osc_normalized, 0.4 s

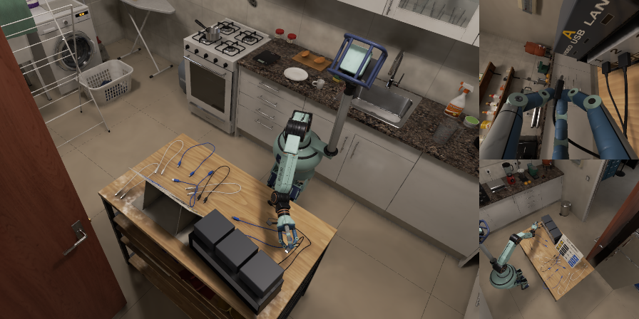R 685 391 184, 69 71 -16, -27 4 -96, 4, tips 0 -15 146, 8 4 146, -2 6 142. Base. Camera 1502 632 1574, -57 -40 -72, -62 78 6

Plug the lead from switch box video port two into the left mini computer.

[0.270, 0.122, -0.181, 0.100, -0.204, 0.025, 0.76, 0.000, 0.000, 0.000, 0.000, 0.000, 0.000, 0.000, 0.000, 0.000, 0.000, 0.000, 0.000]
